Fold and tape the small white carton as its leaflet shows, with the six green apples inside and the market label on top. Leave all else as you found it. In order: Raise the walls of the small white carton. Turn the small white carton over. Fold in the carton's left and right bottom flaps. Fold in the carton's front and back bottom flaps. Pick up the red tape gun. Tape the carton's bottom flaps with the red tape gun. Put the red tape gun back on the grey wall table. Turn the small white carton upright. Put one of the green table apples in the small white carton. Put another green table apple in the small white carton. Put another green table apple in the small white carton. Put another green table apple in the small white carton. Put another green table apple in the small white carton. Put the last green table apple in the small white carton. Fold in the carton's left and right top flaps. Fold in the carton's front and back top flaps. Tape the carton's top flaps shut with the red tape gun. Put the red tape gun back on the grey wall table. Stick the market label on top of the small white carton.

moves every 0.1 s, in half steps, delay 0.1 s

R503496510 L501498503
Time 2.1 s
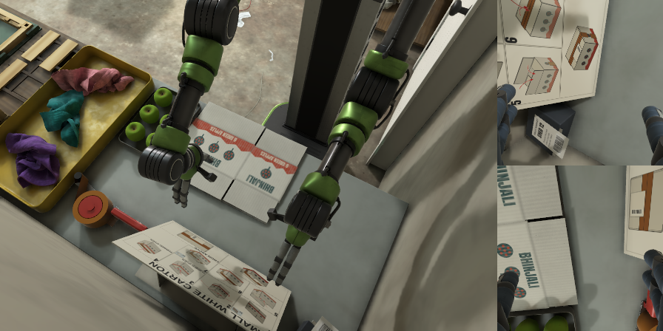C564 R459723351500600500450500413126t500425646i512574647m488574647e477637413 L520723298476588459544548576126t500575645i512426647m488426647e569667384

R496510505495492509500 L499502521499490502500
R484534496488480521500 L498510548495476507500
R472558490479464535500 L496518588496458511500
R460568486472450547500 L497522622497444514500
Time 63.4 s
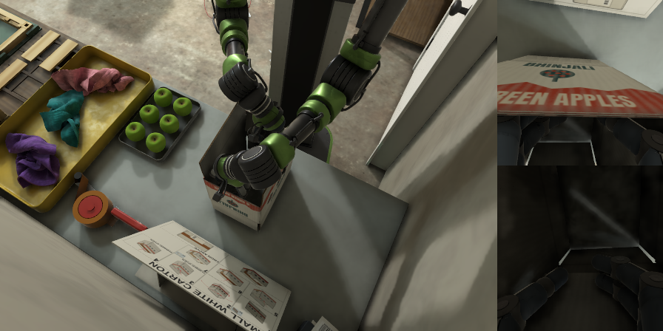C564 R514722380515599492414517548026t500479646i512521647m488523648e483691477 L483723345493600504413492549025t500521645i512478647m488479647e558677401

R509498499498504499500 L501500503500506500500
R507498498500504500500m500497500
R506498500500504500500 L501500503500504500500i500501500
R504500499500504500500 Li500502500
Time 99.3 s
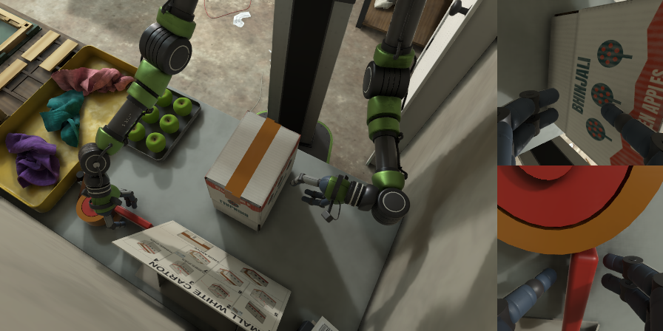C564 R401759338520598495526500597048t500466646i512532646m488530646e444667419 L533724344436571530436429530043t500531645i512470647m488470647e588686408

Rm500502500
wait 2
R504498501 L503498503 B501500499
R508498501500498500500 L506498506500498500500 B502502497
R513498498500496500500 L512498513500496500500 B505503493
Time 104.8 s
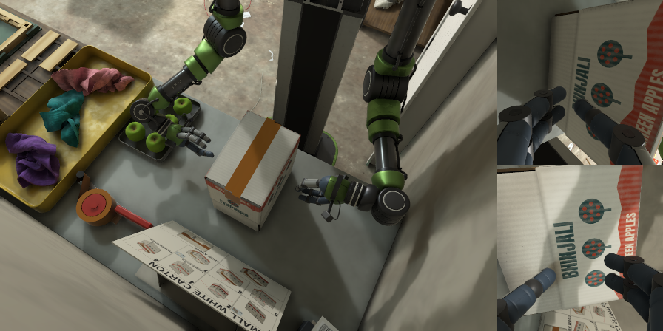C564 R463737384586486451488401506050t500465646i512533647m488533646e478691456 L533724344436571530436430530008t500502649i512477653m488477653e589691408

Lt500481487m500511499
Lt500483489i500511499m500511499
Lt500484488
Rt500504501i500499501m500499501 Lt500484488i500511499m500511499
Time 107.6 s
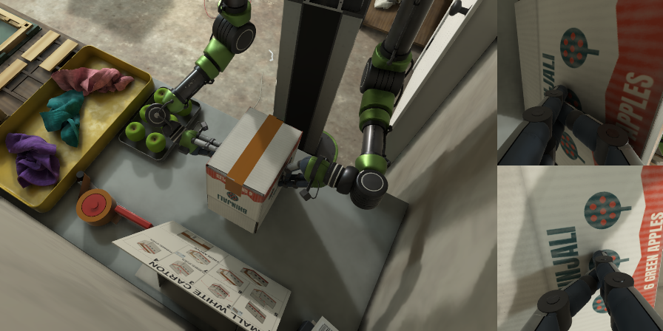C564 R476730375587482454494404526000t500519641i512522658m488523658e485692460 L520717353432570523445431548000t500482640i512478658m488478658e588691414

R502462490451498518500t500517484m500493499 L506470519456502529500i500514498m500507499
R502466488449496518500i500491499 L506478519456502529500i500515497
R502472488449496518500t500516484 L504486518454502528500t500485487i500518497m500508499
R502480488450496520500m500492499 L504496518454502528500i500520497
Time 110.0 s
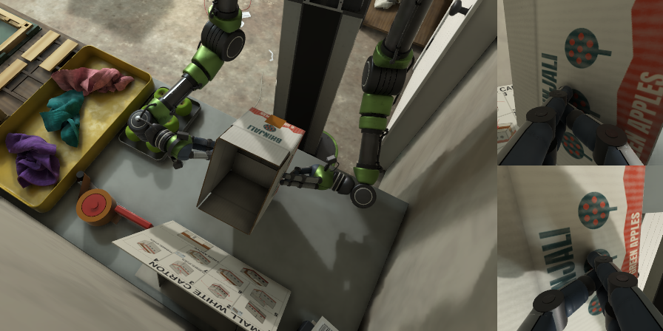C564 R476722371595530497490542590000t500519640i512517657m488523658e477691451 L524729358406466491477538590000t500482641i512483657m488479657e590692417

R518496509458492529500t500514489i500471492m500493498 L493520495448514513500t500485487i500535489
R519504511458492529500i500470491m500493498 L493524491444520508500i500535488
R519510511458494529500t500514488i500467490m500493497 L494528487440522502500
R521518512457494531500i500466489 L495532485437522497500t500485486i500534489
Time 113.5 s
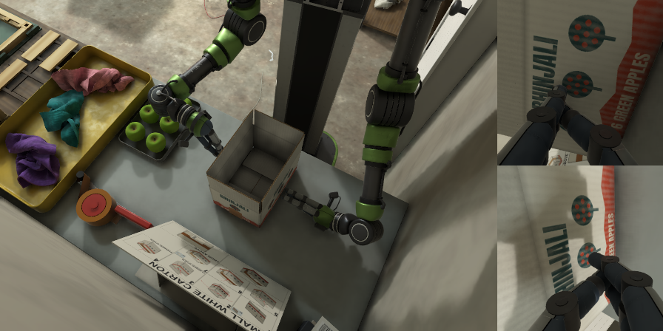C564 R476735380559571462440571538000t500526639i512518654m488525657e493691467 L527748346410489543496599515000t500479641i512477658m488477658e586685387

R449444535500512500500t500508492i500496501 L508448467559450472500t500489493m500504500
R460456528500510500500t500509492 L507452469561448471500t500490493i500503498
R477474517m500491499 L506456472561448471500i500510497
Ri500496499m500492498 L505460474561448471500i500507499m500508499
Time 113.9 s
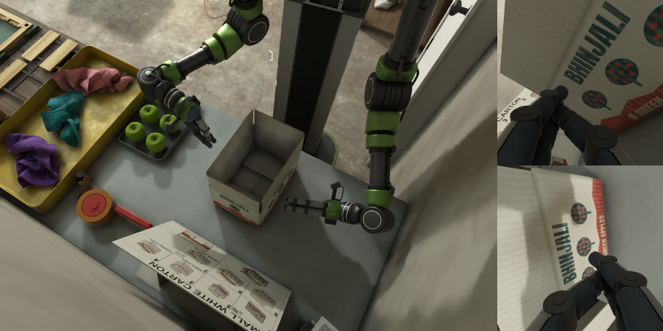C564 R468726386557571458443571542000t500524639i512518656m488525657e495691467 L528740339401497511502587549000t500477640i512478656m488473658e589689401

L504464478561448473500t500492494
Rt500510493m500491498 L504466482561446473500i500506500m500506500
Ri500497499m500492499 L503470486563446474500i500506500m500504500
Ri500497498 L502472488562446476500
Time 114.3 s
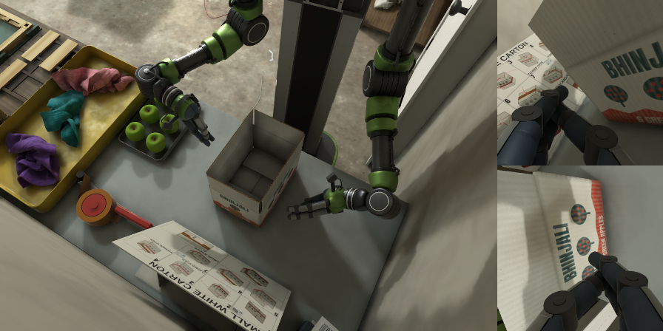C564 R467725386557571458443571542000t500525639i512518655m488524656e495691467 L529735335402514484497567574000t500477640i512479656m488475658e590691413

Ri500496498 L502474490562446476500t500492493i500507500m500505499
L502476490561446477500i500509499m500507498
Rm500491500 L500476494561444477500i500507500m500508498
Ri500497500m500488499 L502474494561444477500t500491493i500506500m500510497
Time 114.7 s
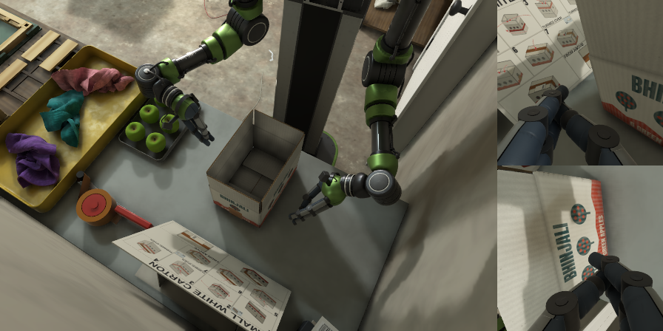C564 R467725386557571458443571542000t500526639i512518654m488525657e495691467 L529730332418542462475533591000t500478641i512479657m488475658e590692421

Rt500509492m500489499 L501472496561442479500
Ri500496501m500491499 L504468495558442480500i500506499m500506498
Ri500496501 L504462495558440480500i500508499
Rm500491498 L504456495557438482500i500509499
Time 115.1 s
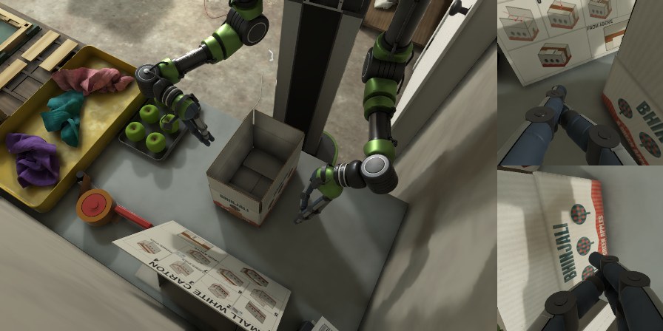C564 R467725386557571458443571542000t500525639i512518655m488526657e495691467 L530726330441568457446506584000t500478641i512476658m488479656e591692424

Ri500496499 L505448493555436484500i500509498m500506499
Rm500491498 L505442491552434485500t500490494i500509498m500504500
Rm500489498 L506432489550432486500i500509498m500505500
Rt500509493i500496499m500492499 L507426488545430488500i500509497m500504500
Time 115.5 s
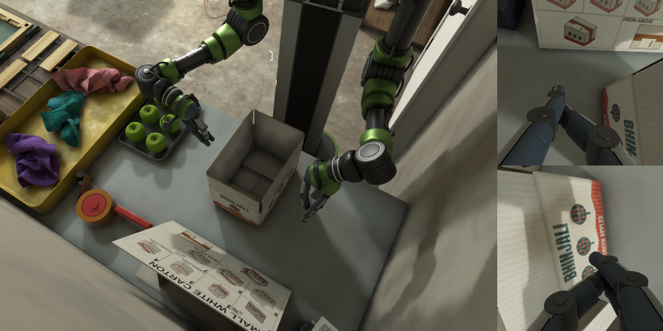C564 R467725386557571458443571542000t500525639i512518655m488524656e495691467 L531718329462585463420491560000t500478641i512477658m488478656e590692420

Ri500496498 L506430489539438493500t500490494
Rm500492500 L504440495529448496500i500507497m500504500
Rm500492500 L503460499518468498500t500492494i500503498
R501498503t500509493m500489499 Lt500491492i500505499
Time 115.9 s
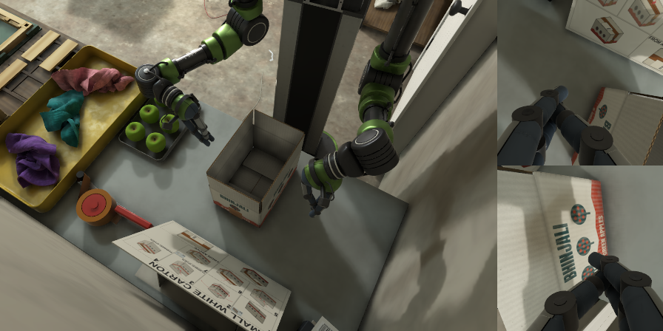C564 R467725386557571458443571542000t500525639i512517654m488525657e495691467 L532705327481595475403486519000t500475640i512478656m488474658e587691412

Ri500497500m500491499 Lt500492493i500505500
Rt500509492i500497501 L501498503500498500500t500492493m500507500
Rm500492498 Lt500492493i500505500
Li500505500m500506500
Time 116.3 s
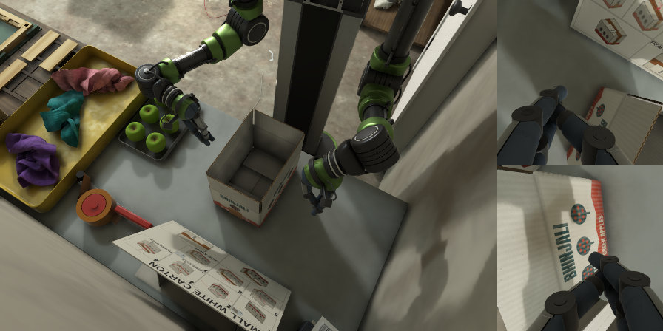C564 R467725386557571458443571542000t500525639i512518654m488525657e495691467 L532704327482595476402486515000t500475640i512477656m488474658e586691410

Ri500496499m500491498 Lt500494495i500508500
Rm500492499 Lt500508506i500498501m500498500
Rt500510493 Lt500538515i500477499m500478498
Ri500496499 Lt500571514i500462496m500460493
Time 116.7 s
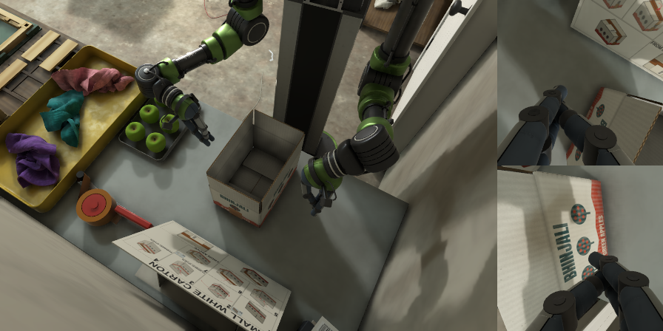C564 R467725386557571458443571542000t500525639i512518655m488524656e495691467 L532704327482595476402486515000t500479643i512476658m488473658e586691410

Lt500586501i500454491m500457491
Rt500509493i500496498m500492500 Lt500565490i500469492m500461487
Lt500535490i500480493m500479492
Rt500509494m500489499 Lt500515494
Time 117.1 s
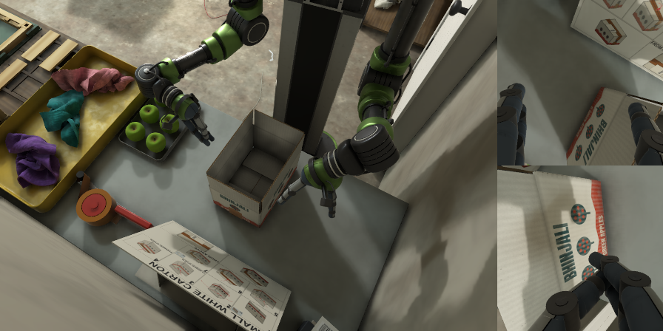C564 R467725386557571458443571542000t500526639i512518654m488526657e495691467 L532704327482595476402486515121t500568649i512431650m488430650e586691411

Rt500509493m500491499 Lt500505498m500496497
Rt500506494m500496499 Lm500496497
Rt500492504i500506501m500505499 Li500499499m500496497
Rt500460516i500529502m500524499 Lm500496497
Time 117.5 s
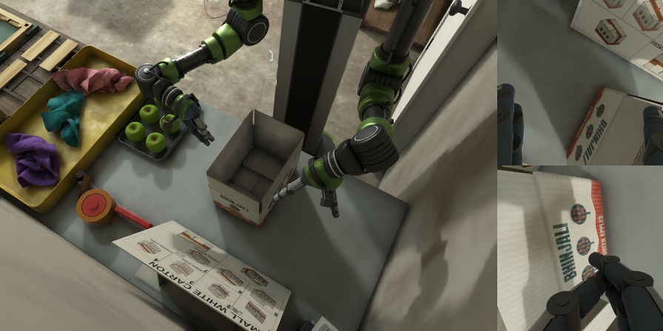C564 R467725386557571458443571542000t500526639i512518654m488526657e495691467 L532704327482595476402486515126t500577646i512424648m488430650e586691411

Rt500427516i500547498m500537496 Lt500499500i500501499m500496497
Rt500407505i500552494m500544490 Lm500495496
Rt500430491i500537490m500528491
Rt500462489i500519493m500518493 Lm500497497
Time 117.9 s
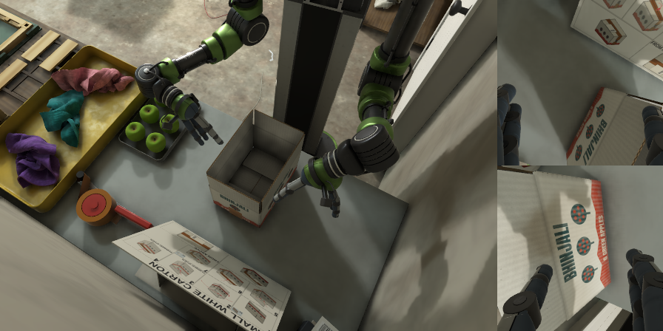C564 R467725386557571458443571542101t500447654i512564652m488566652e495691467 L532704327482595476402486515126t500576646i512426647m488429649e586691411

Ri500508496m500507496
Rt500496498m500502498
R497500503502502501500t500504500i500496499m500495499 Lt500495500i500505500m500504500
R478504507512506507500t500513500i500488500m500488499 Lt500487500i500512500m500512500
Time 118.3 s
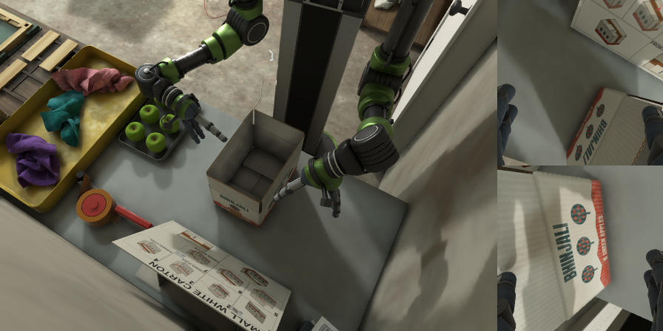C564 R467725386557571458443571542126t500423645i512576647m488575647e495691467 L532704327482595476402486515126t500575646i512426647m488426647e586691411

R455510512524510515500i500489500 Li500511500
R434514517536516519500t500509499i500490499m500490499 Lt500491499i500510499m500510499
R422518521541520521500t500510500i500490500m500489500 Lt500490499i500510499m500510499
R417520523543524522500t500511500i500489500m500488500 Lt500490500i500511500m500511500
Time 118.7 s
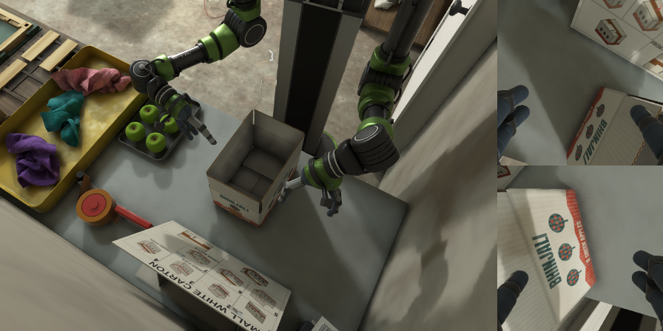C564 R460727388550579464441561554109t500436646i512563647m488562647e493691466 L532704327482595476402486515106t500562646i512439647m488439647e586691411

R415520523542526524500t500511500i500488500m500489500 Lt500489500i500512500m500512500
R413520522542528524500t500509500i500495500m500495500 Lt500489500i500512500m500512500
R413520524541528523500t500504500i500495500m500496500 Lt500489500i500512500m500512500
R415520525541530523500m500497500 Lt500489500i500512500m500512500
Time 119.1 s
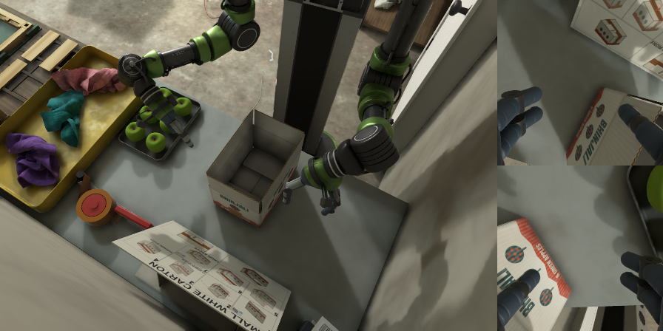C564 R442732393532593483446533578083t500450646i512550647m488550646e489692462 L532704327482595476402486515075t500548646i512455647m488455647e586691411

R415520523538532524500t500509500i500491500m500490500 Lt500489500i500512500m500512500
R416518521535532526500t500504500i500497500m500497500 Lt500488500i500512500m500512500
R420518522533532527500t500499500i500501500m500502500 Lt500488500i500512500m500512500
R427522520529530525500m500504500 Lt500487500i500512500m500512500
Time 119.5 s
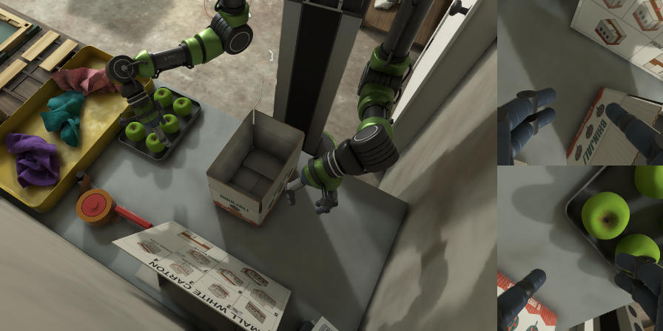C564 R426736397517599501460506592072t500455646i512544647m488544647e483692459 L532704327482595476402486515047t500534646i512469647m488469647e586691411

R441524517523524523500 Lt500498500i500501500m500501500
R462518510515516516500 Lt500494498i500505499m500505499
Lt500498500i500501500m500501500
R497500503 Lt500493498i500506499m500506499
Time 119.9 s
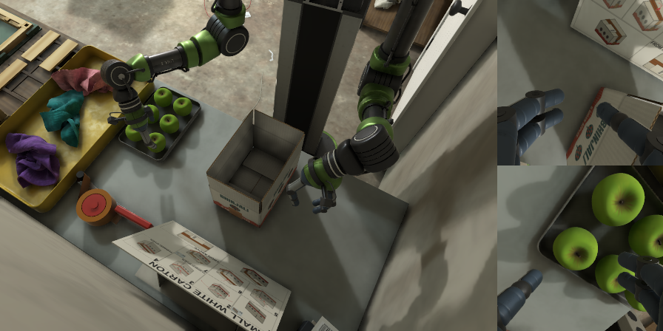C564 R416739400506599513474489596079t500451646i512547647m488547647e480691457 L532704327482595476402486515031t500525645i512476646m488476646e586691411

Lt500490497i500508498m500508498
Lt500499500i500501500m500501500
Lt500497500i500502500m500503500
Lt500504502i500497501m500498501
R504510501 Lt500498500i500502500m500502500
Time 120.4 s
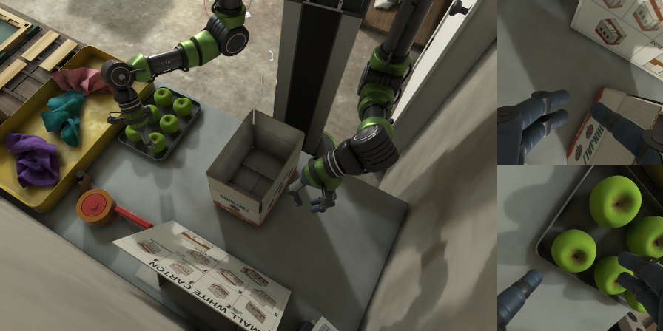C564 R416739400506599513474489596079t500451646i512547647m488547647e480691457 L532704327482595476402486515020t500519644i512481646m488481646e586691411

R506530500 Lt500502501i500499501m500498501
R508548501
R508556501
R504558501
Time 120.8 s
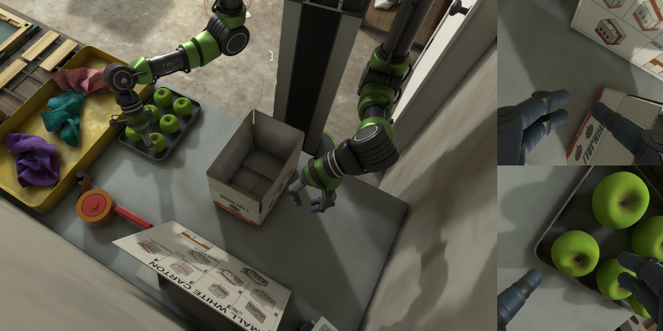C564 R417744400506599513474489596079t500451646i512547647m488547647e481691457 L532704327482595476402486515022t500520645i512481647m488481647e586691411

R502556501
R502542501t500504500i500495500m500495500
R502524501
R501508503i500495500m500495500
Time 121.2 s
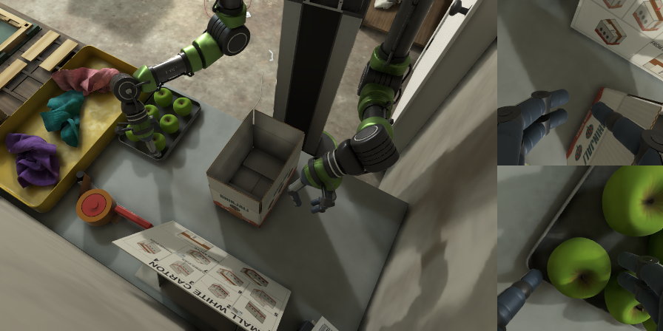C564 R417753400506599514474488596078t500451646i512547647m488547647e481691457 L532704327482595476402486515023t500521645i512480647m488480647e586691411

R501500503t500504500i500495500m500495500
Rt500504500i500495500m500495500
Rt500504500i500495500m500495500
Rt500504500i500495500m500495500
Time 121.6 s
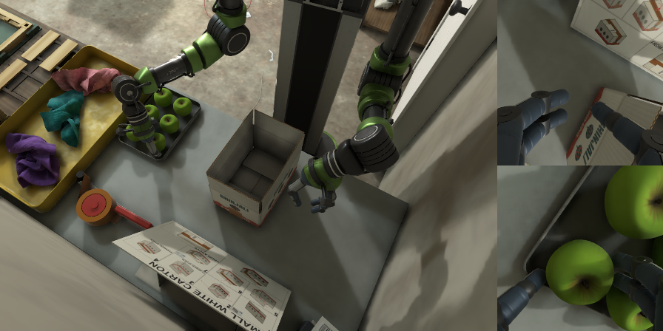C564 R417755400506599513474489596066t500457646i512540647m488540647e481691457 L532704327482595476402486515023t500521645i512480647m488480647e586691411

Rt500500499i500500499m500495500
Ri500501500m500495500
Rt500503500i500498500m500499500
Rt500509500i500494500m500497500
Rt500513499i500491499m500494499
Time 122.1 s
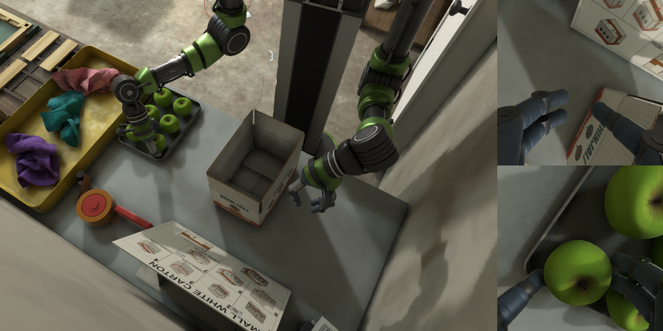C564 R417755400506599513474489596062t500458645i512538647m488536647e481691457 L532704327482595476402486515023t500521645i512480647m488480647e586691411

R502484501i500491499m500492499
R502458501t500512498i500490499m500490498
R504432499500498500500
R513416498500496500500i500489499
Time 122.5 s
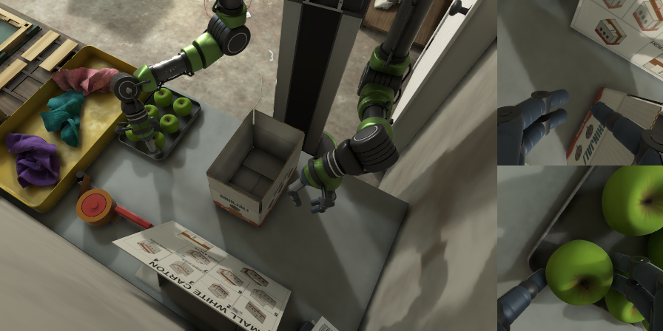C564 R417751400506599513474489596059t500460645i512538647m488536647e481692458 L532704327482595476402486515023t500521645i512480647m488480647e586691411

R538410490497488501500
R570406476495476502500
R597404467492466504500
R612400461490460505500
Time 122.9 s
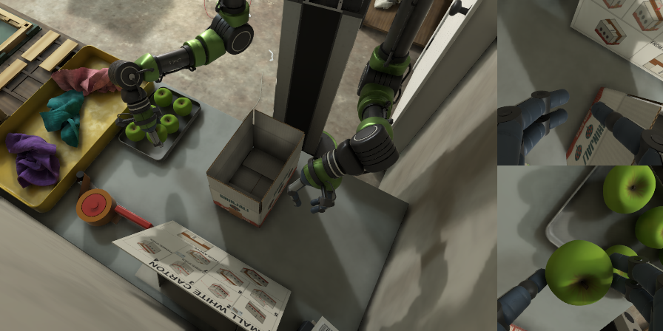C564 R425735397503599512465490593059t500460645i512538647m488535646e484692459 L532704327482595476402486515023t500521645i512480647m488480647e586691411

R616398461487456506500
R618396462485454507500
R618396462482452508500
R620398462480450510500
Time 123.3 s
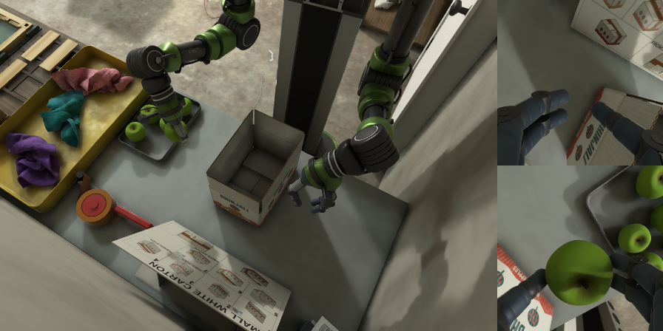C564 R442719390497600505445494583059t500460645i512538647m488535646e488692463 L532704327482595476402486515023t500521645i512480647m488480647e586691411

R622402463478448509500
R624406462476446508500
R630416464475444506500
R636428464473442503500
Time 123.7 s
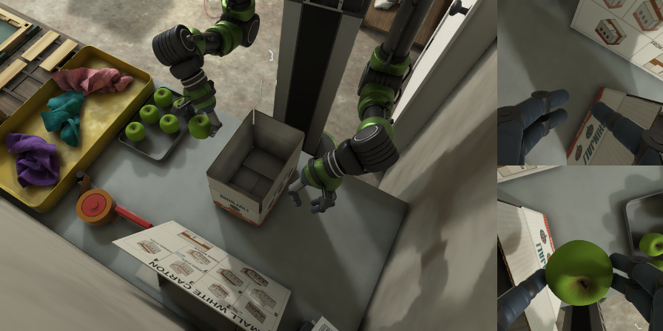C564 R463702383491599490422499563059t500460645i512538647m488535646e489692465 L532704327482595476402486515023t500521645i512480647m488480647e586691411

R643444469475440499500
R650460473476440496500
R649482481481440495500
R643506492486444493500
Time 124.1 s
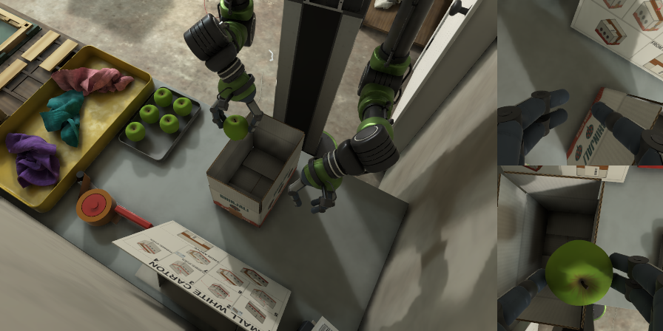C564 R491691376497596471404505527059t500460645i512538647m488535646e488692463 L532704327482595476402486515023t500521645i512480647m488480647e586691411

R615532499497456497500
R573554505508472503500
R533576508519486511500
R510598512528496516500 L499500502
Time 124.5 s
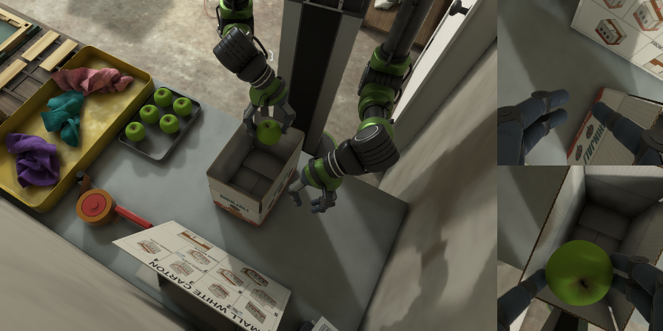C564 R510697375504596471400505503059t500460645i512538647m488535646e487692464 L532704327482595476402486515023t500521645i512480647m488480647e586691411

R499612515534500523500
R495618515535502526500
R493620514537504526500
R495620515537504526500
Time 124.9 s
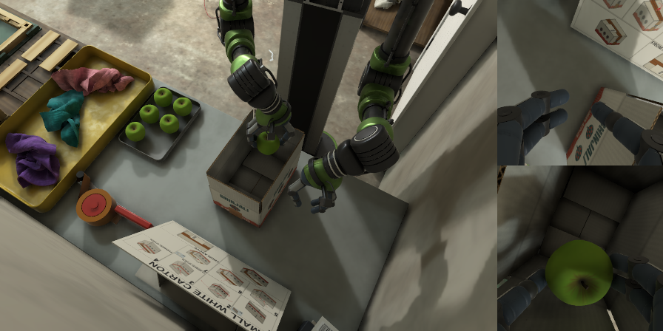C564 R510714377492599489400492502059t500460645i512538647m488535646e487692463 L532704327482595476402486515023t500521645i512480647m488480647e586691411

R495620515537504528500
R493620514535502527500
R493608512532502524500
R495588513527502520500
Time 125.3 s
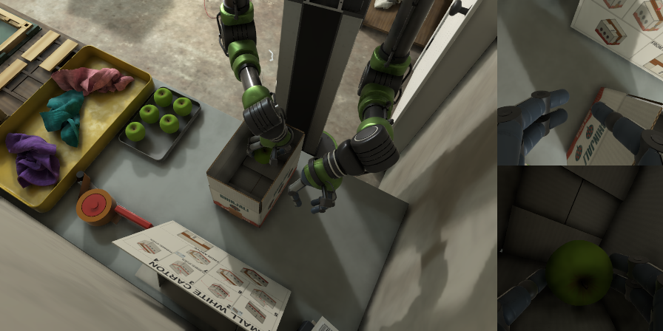C564 R508739380474595515404473500059t500460645i512538647m488535646e488692457 L532704327482595476402486515023t500521645i512480647m488480647e586691411

R497570509520502516500
R497558509517502512500
R497544508512500509500t500506499i500495499m500495499
R498524506507500505500t500501500i500500501m500500501
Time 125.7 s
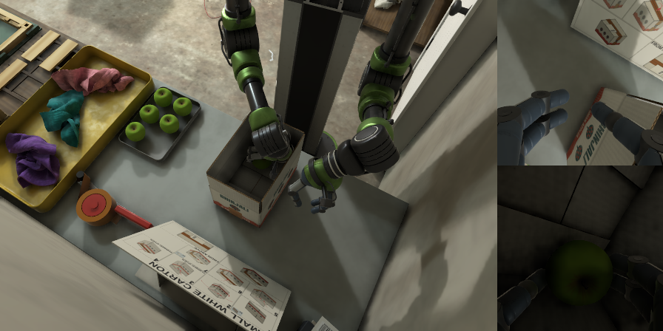C564 R507752382465589528407464497059t500460645i512538647m488535646e490691451 L532704327482595476402486515023t500521645i512480647m488480647e586691411

Rt500499500i500502500m500502500
Rt500497500i500502500m500502500
Rt500496500i500503499m500503499
Rt500494500i500506500m500509500
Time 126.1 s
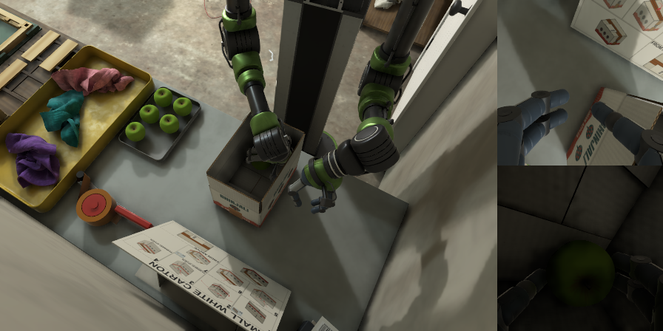C564 R507754383464588530407463496064t500458645i512540647m488538647e490691449 L532704327482595476402486515023t500521645i512480647m488480647e586691411

Rt500496500i500506500m500508500
Ri500504500m500505500
Ri500501500
hold
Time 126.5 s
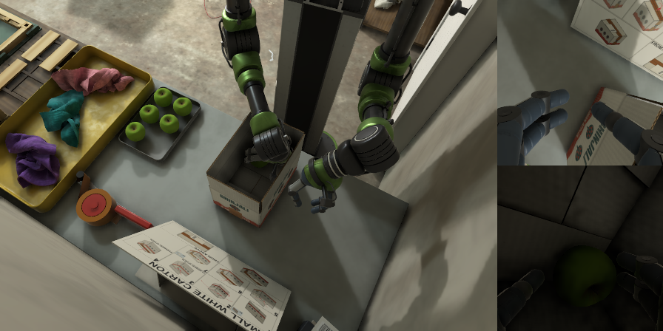C564 R507754383464588530407463496076t500453645i512546647m488546647e490691449 L532704327482595476402486515023t500521645i512480647m488480647e586691411

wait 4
R499500502
hold
hold
R501472498491500495500
R504442495483498488500
R505404491471498479500
R508376490465498474500
